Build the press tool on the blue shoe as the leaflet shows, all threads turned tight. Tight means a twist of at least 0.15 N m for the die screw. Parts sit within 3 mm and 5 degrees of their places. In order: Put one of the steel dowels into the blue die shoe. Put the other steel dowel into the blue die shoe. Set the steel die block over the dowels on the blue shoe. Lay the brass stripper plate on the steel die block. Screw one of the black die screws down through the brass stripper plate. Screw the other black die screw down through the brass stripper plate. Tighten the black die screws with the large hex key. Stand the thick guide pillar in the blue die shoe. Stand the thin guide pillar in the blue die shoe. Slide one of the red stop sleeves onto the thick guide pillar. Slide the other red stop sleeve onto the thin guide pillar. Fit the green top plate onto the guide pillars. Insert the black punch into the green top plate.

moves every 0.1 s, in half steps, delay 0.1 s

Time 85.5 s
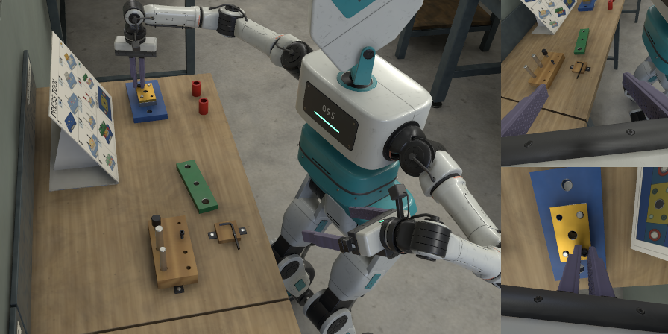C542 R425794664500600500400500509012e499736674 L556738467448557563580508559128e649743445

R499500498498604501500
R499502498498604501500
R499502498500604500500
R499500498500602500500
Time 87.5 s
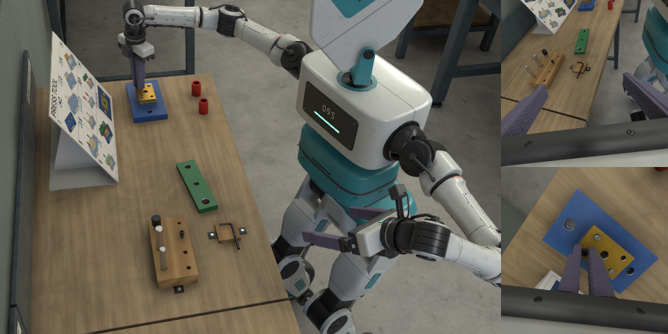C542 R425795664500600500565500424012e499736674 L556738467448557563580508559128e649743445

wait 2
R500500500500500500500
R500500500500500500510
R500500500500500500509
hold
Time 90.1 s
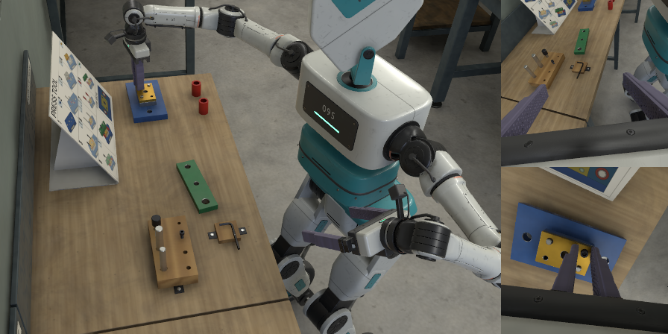C542 R425795664500600500447500585021e499736674 L556738467448557563580508559128e649743445

R500500500500398500500
R500500500500398500500
R500500500500396500500
R500500500500396500500
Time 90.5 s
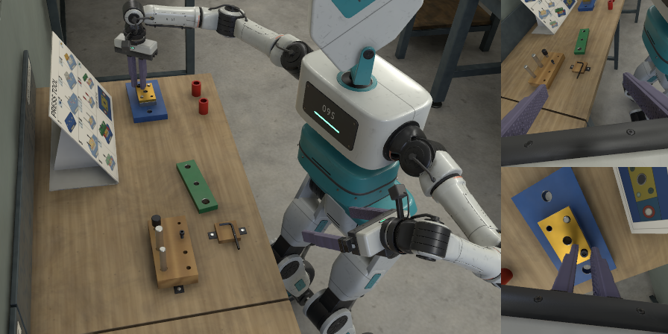C542 R425795664500600500403500523021e499736674 L556738467448557563580508559128e649743445

R500500500500396500500
R500500500500396500500
R500500500500396500500
R500500500500396500500
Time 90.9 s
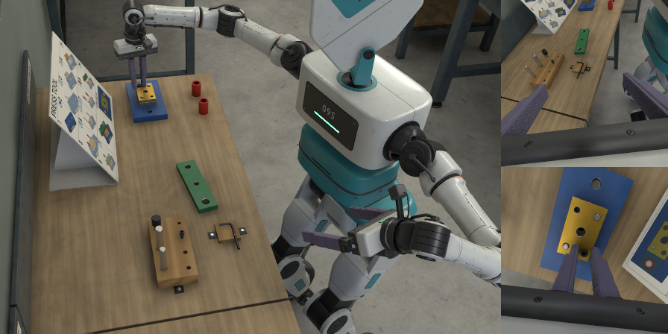C542 R425794664500600500415500447021e499736674 L556738467448557563580508559128e649743445

R500502500500396500500
R500502500500404500500
R500500500500440500500
hold
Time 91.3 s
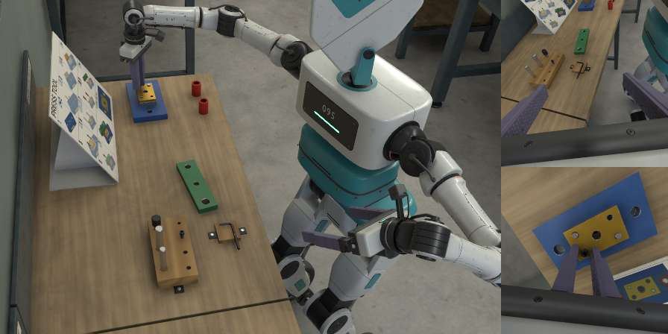C542 R425795664500600500471500404021e499736674 L556738467448557563580508559128e649743445

hold
R500500500500500500479
hold
hold
hold
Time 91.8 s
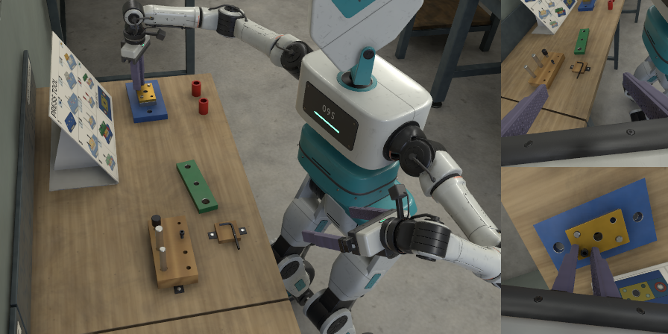C542 R425795664500600500475500403019e499736674 L556738467448557563580508559128e649743445

hold
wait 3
R500500500500544500500
R500500500500590500500
R500500500500604500500
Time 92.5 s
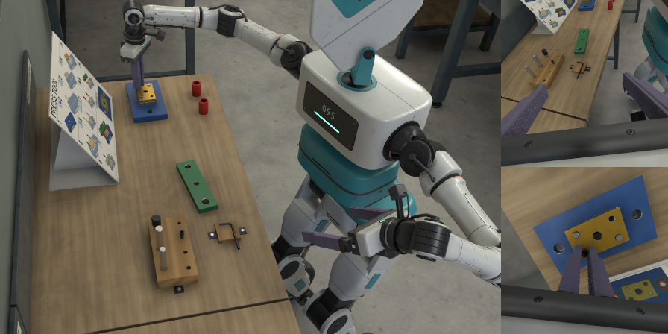C542 R425795664500600500462500407011e499736674 L556738467448557563580508559128e649743445

R500500500500604500500
R499500498500606500500
R499500498500606500500
R499500498500606500500
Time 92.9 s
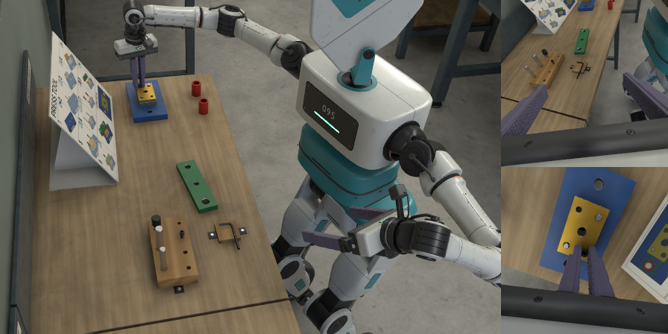C542 R425795664500600500407500462011e499736674 L556738467448557563580508559128e649743445

R499500498500606500500
R499500498500606500500
R499500498500606500500
R499500498498606501500
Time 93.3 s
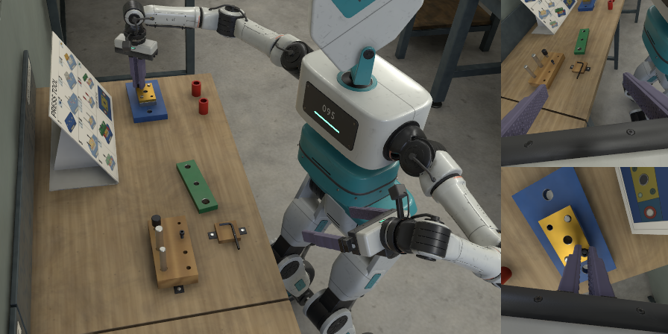C542 R426795664500600500408500540011e499736674 L556738467448557563580508559128e649743445

R499500498498606501500
R497500499500606500500
R497500499500606500500
R497500499500606500500
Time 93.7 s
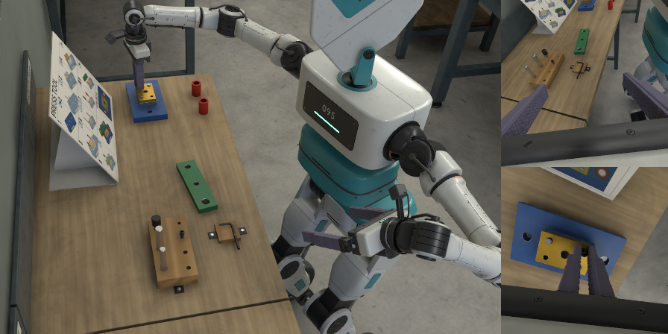C542 R426795664500600500465500594011e499736674 L556738467448557563580508559128e649743445

R497500499500606500500
R497500499500606500500e502492504
R498500501500606500500
R498500501500606500500
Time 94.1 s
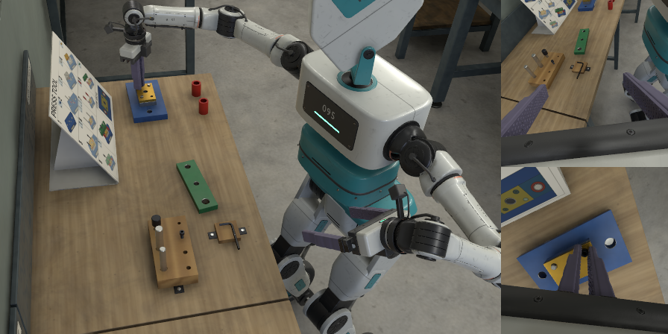C542 R426795664500600500543500590011e499736674 L556738467448557563580508559128e649743445

R498500501500606500500
R498500501500606500500
R498500501500606500500
R498500501500606500500
